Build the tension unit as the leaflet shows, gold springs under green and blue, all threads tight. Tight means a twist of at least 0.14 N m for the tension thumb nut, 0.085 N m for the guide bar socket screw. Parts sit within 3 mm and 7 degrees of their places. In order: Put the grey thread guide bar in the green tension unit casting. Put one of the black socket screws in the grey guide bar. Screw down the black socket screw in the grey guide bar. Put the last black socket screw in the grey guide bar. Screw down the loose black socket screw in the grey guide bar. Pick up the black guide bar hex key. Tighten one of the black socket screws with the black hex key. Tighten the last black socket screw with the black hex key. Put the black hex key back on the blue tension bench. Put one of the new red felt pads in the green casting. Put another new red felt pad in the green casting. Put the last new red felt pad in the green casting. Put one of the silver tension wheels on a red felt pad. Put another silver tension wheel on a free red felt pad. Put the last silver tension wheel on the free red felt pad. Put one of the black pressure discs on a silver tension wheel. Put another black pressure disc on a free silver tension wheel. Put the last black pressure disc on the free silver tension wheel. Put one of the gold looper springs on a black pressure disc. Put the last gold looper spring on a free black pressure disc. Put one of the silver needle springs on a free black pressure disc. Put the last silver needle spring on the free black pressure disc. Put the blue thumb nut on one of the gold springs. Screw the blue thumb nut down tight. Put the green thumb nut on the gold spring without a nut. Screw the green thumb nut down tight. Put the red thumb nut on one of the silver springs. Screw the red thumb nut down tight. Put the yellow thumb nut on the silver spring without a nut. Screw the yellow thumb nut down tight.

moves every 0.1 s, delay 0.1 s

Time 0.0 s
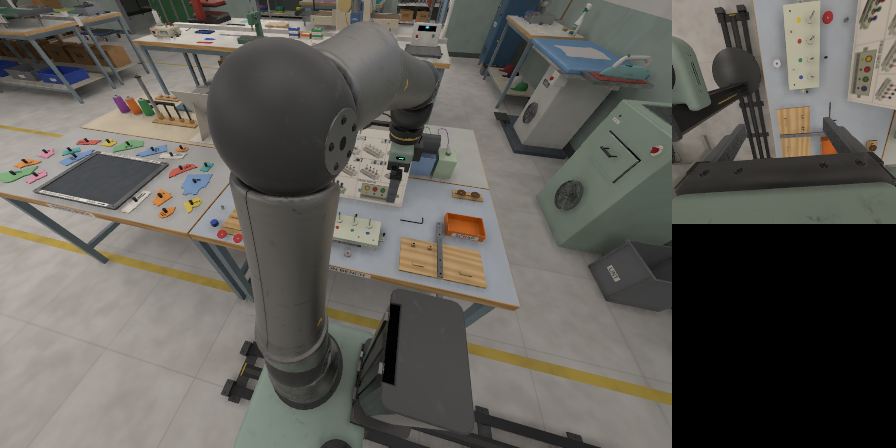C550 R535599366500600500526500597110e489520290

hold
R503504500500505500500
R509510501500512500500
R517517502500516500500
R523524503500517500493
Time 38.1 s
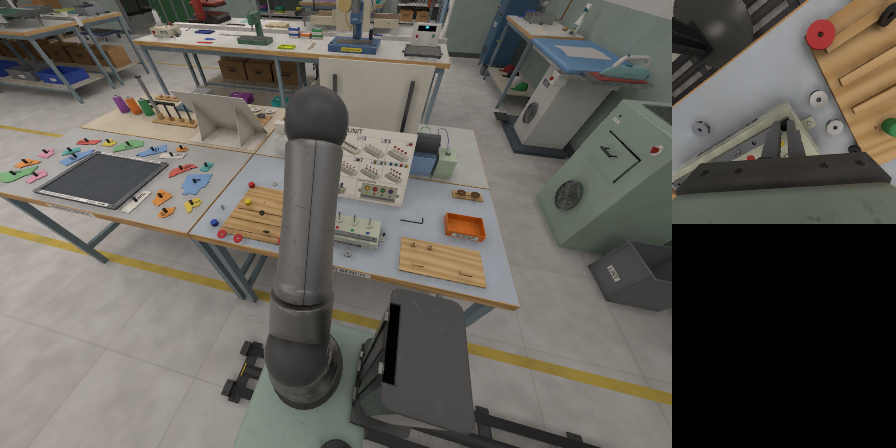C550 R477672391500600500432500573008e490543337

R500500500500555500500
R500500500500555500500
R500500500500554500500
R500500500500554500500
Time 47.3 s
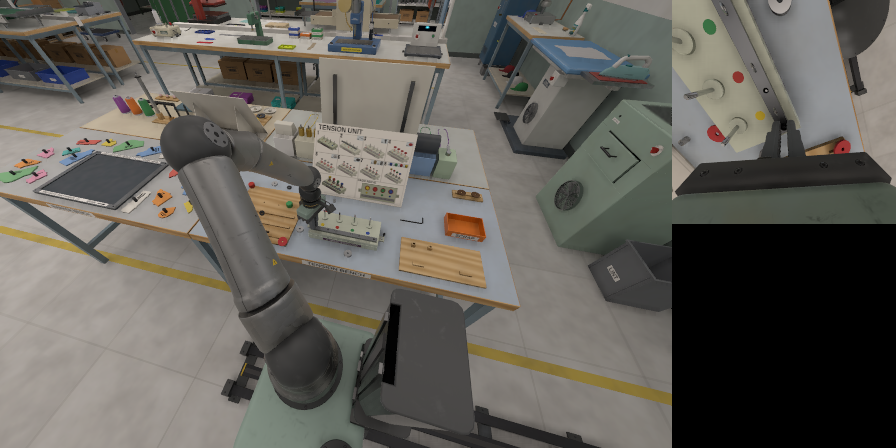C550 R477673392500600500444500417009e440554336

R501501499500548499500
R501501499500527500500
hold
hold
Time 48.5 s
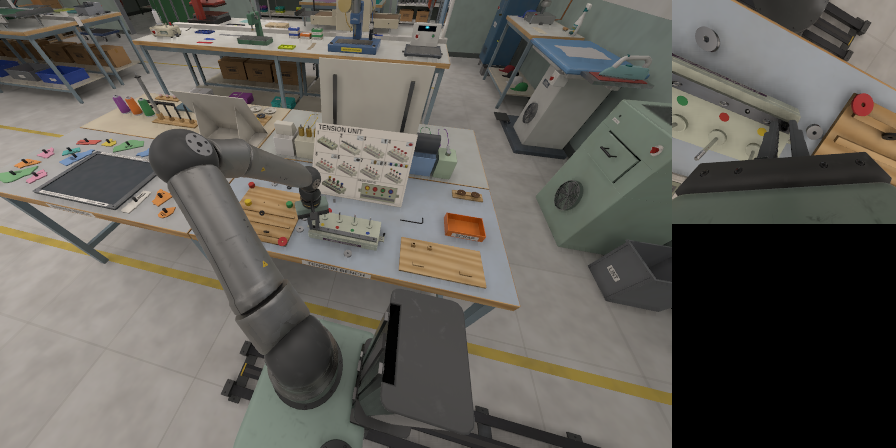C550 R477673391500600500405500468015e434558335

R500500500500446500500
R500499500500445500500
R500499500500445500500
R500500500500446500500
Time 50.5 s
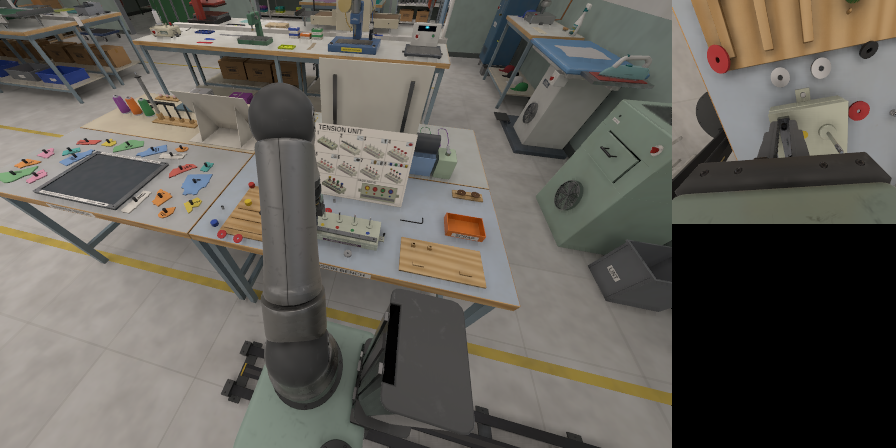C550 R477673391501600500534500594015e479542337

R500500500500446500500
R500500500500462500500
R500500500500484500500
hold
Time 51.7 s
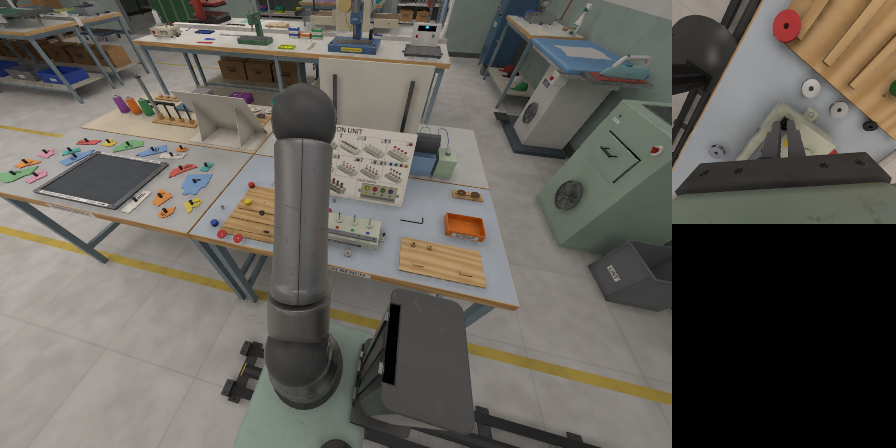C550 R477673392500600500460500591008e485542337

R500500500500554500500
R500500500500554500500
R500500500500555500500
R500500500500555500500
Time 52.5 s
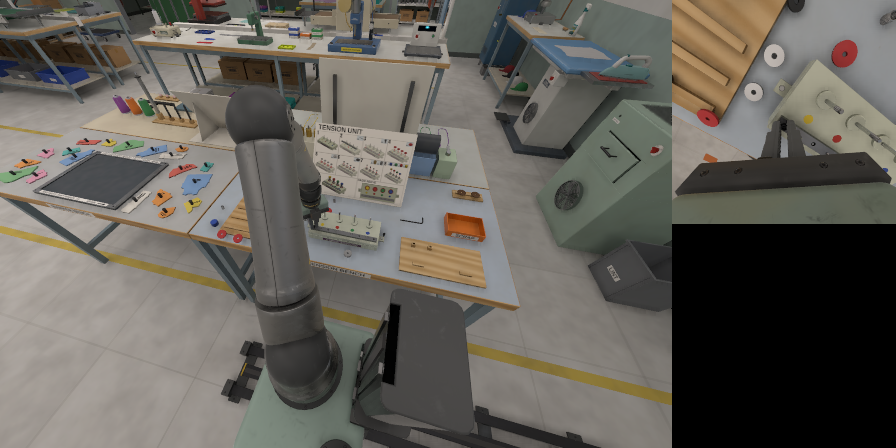C550 R477673391500600500594500534008e469543336

R500500500500555500500
R500500500500555500500
R501500500500554500500
R501500500500554499500
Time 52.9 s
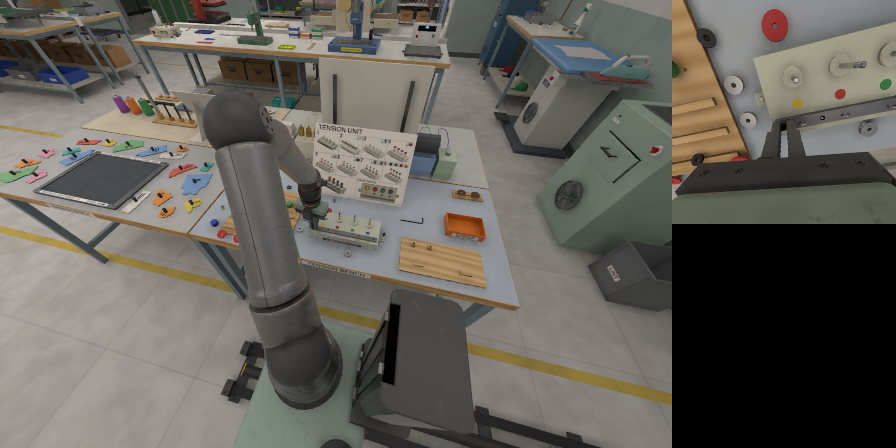C550 R477673391500600500588500453008e460545336

R501500500500555499500
R500500500500554500500
R500501500500554500500
R500501500500555500497
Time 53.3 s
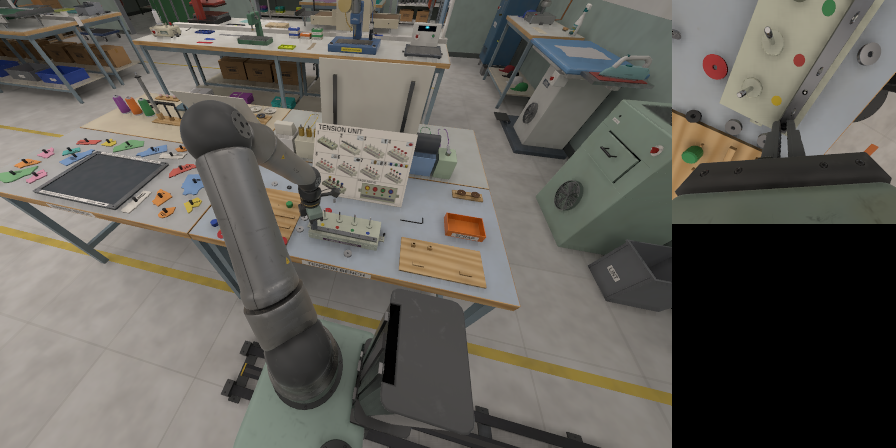C550 R477673391500600500535500406008e451548336

R501501500500555500500
R501501500500555499500
R500501500500555499500
R500501500500554500500
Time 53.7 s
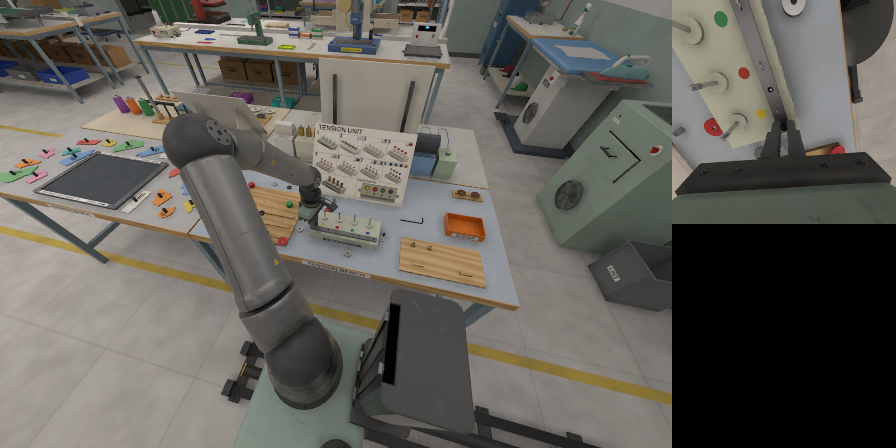C550 R477672391500600500454500411009e441553336

R500502500500554500500e478517500
R500502500500538499500
R500502500500516499500
hold
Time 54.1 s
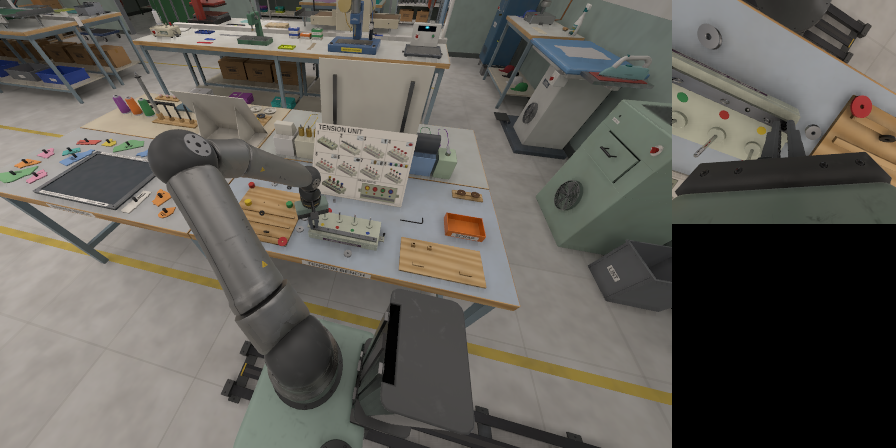C550 R477672392500600500403500474008e433559335

hold
R500501500500500500514
R500501500500500500506
hold
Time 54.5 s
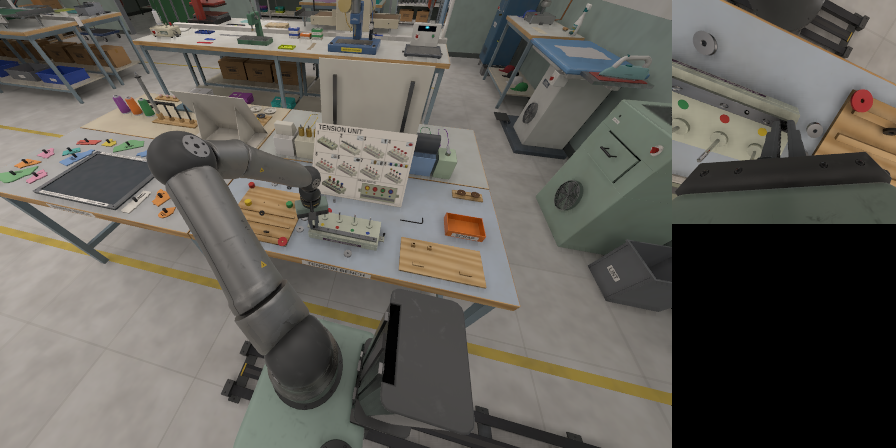C550 R477672392500600500402500478020e432559335

hold
R501499499500498500500
R502492499500496500500
R508486497500492500500
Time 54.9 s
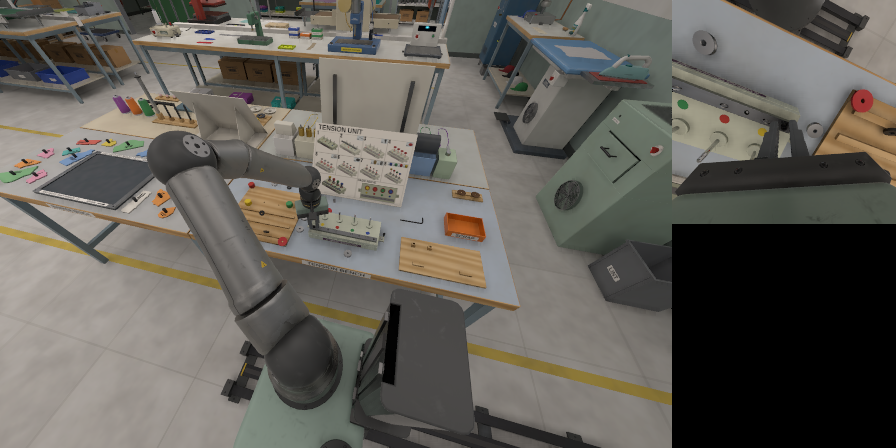C550 R477672391500600500403500477014e433559335

R521485493500487500500
R535488489500484500509
R541493488500483500500
R544495486500483500500
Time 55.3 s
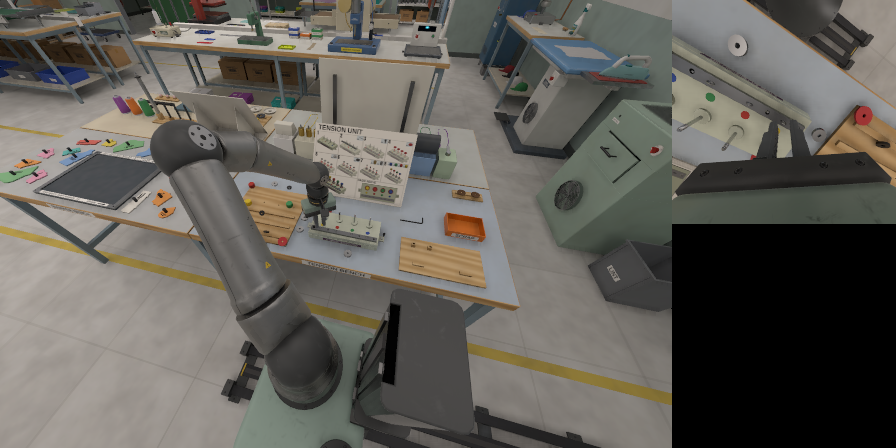C550 R486667389500600500408500461024e439553334

R546496486500482500500
R546497487500482499500
R546498488499483499500
R546498490500483500500
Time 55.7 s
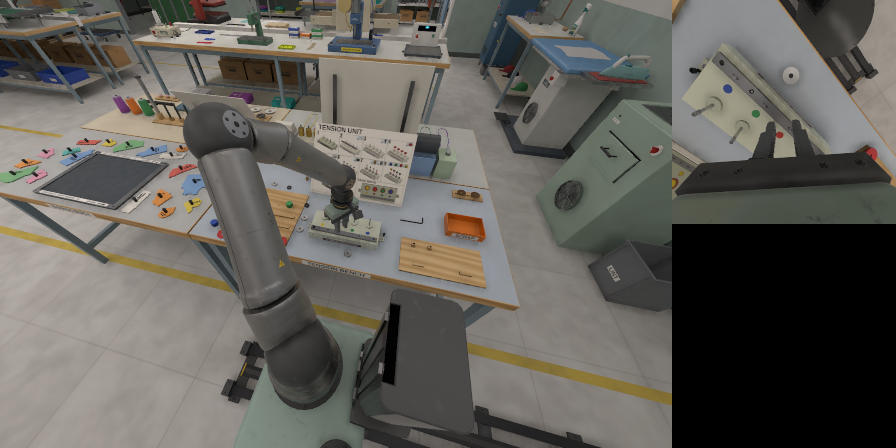C550 R506665382500600500422500437023e453548337

R547499494500482500500
R547499499500483500500
R546500506500483500500
R544502512500483500500
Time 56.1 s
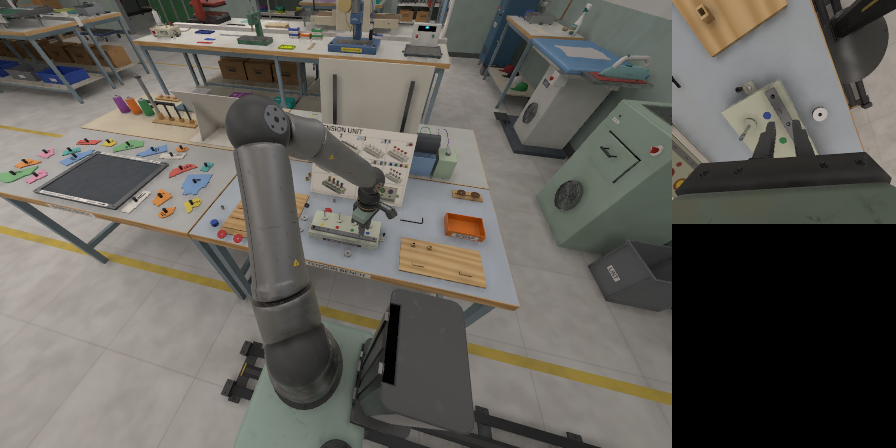C550 R526665380500600500441500419023e468548341

R538506516500482500500
R530509517500483499500
R518511511500485499500
R508511506500488500500
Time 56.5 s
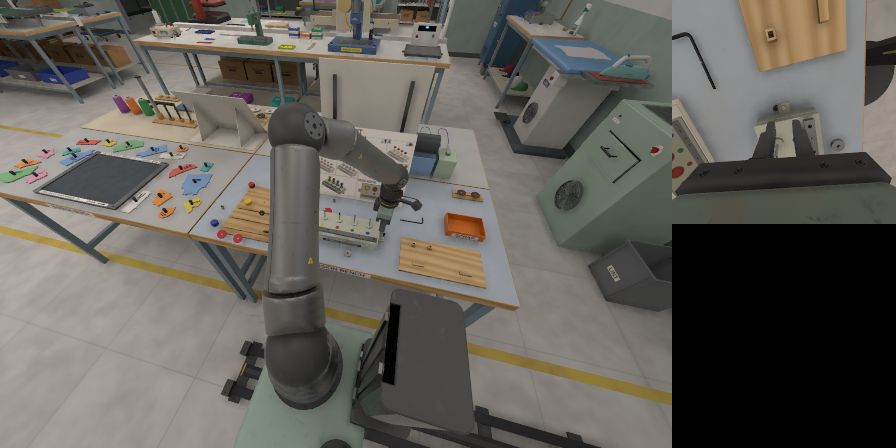C550 R542666385500600500462500408023e482553348

R503506502
hold
hold
R500500500
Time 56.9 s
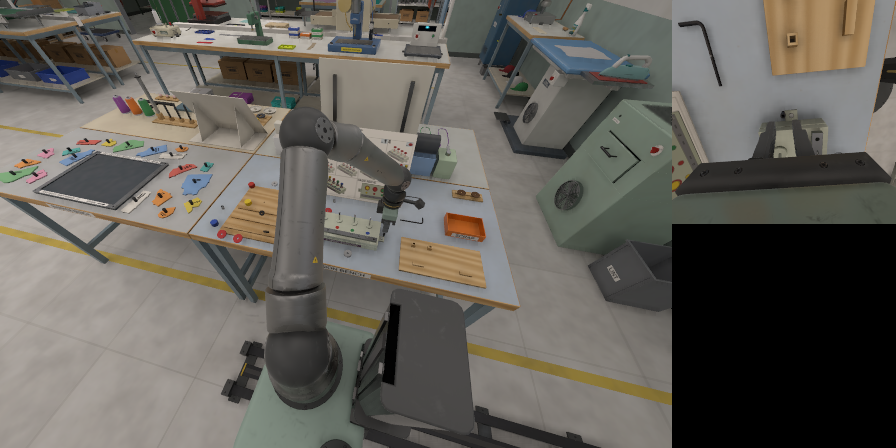C550 R545670387500600500475500403023e485556349

R500504500500498500500
R501515501500491500500
R501523501500488500500
R501524501500492500500
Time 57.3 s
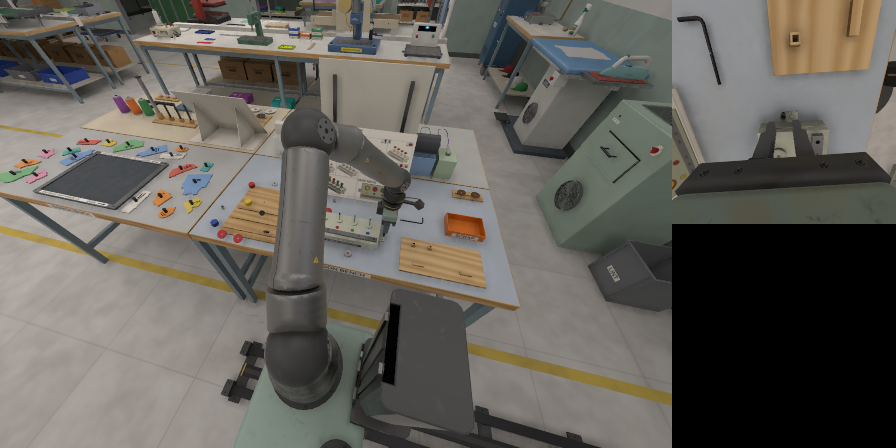C550 R545673387500600500481500402023e486557350

R500519500
R500510500
hold
hold
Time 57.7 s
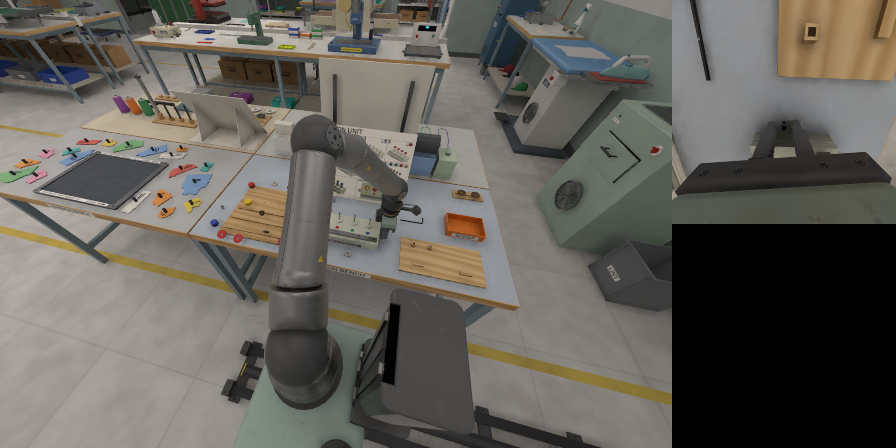C550 R546681387500600500488500401023e489561353

R500500500500500500493
hold
R500500500500500500495
hold
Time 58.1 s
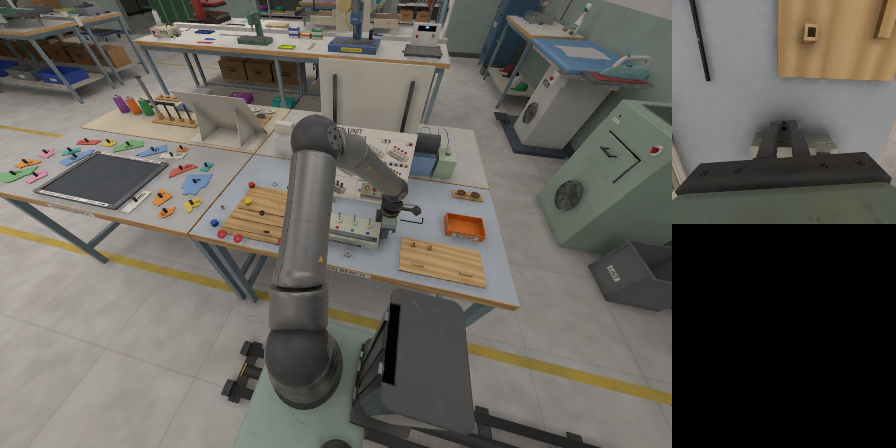C550 R546681387500600500488500401016e489561353

R500499500500500500496
hold
R500500500
hold
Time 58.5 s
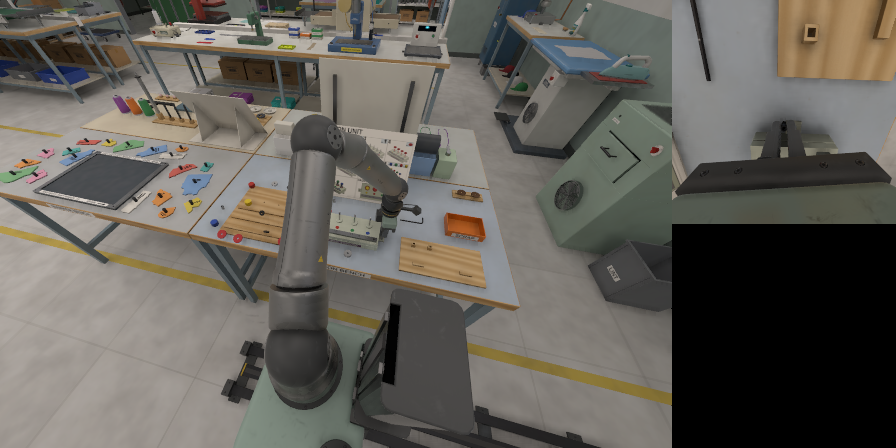C550 R546681387500600500488500401009e489561353

R500500500500500500497
R500500500500500500504
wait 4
R500490500500498500500
R500480500500495500500
R499474499500490500500
R497473498500485500500
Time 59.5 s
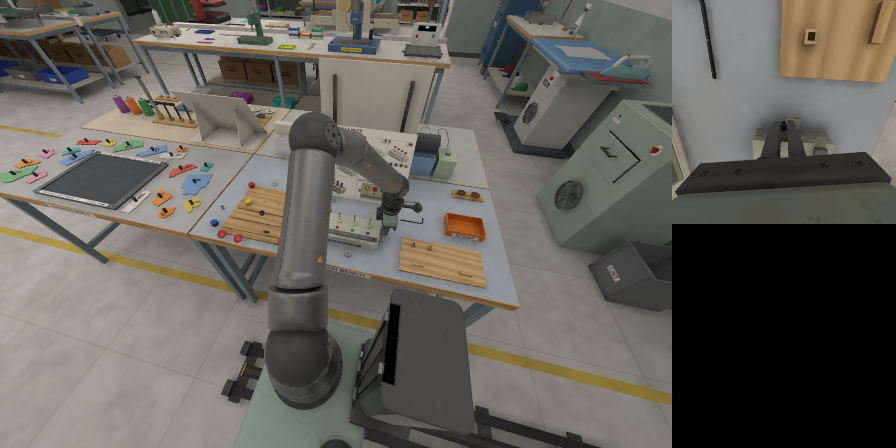C550 R546676387500600500491500400009e488558351

R495476495500483500500
R493480493500482500500
R490486492500482500500
R487492489500483500500
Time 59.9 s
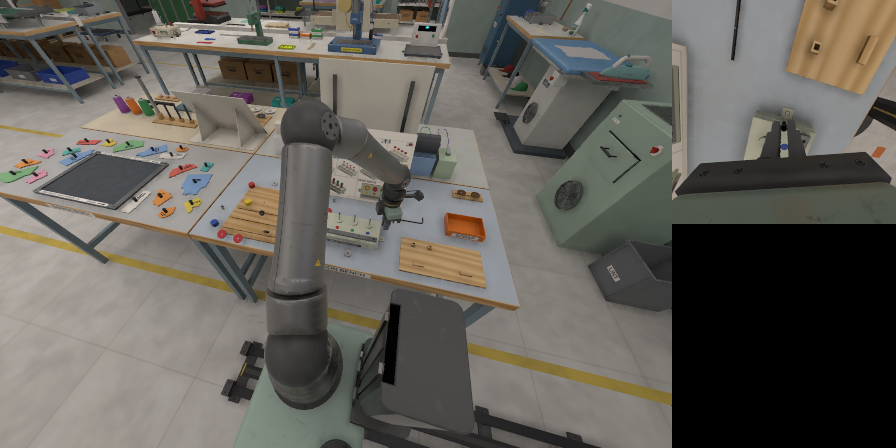C550 R544667386500600500512500401009e487550344

R484498487500483500500
R484503485499483500500
R485506487499483500500
R488507490500483500500
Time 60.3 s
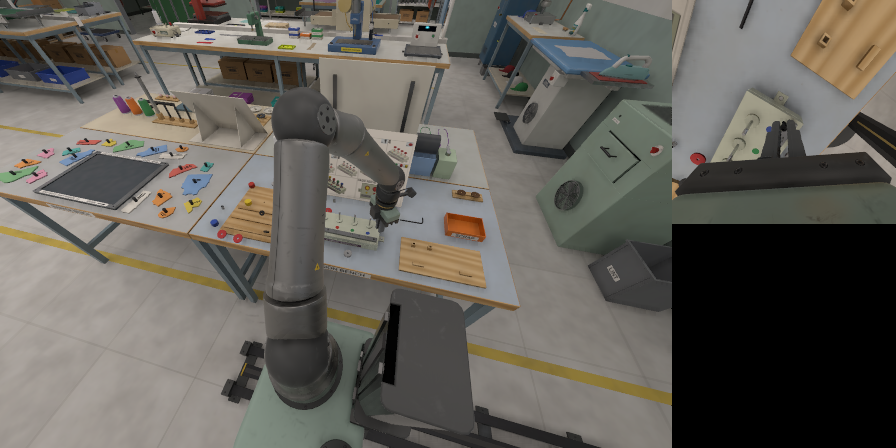C550 R537664380500600500541500409009e485544339

R493509493500485500500
R497510497500489500500
R499506500500494500500
hold
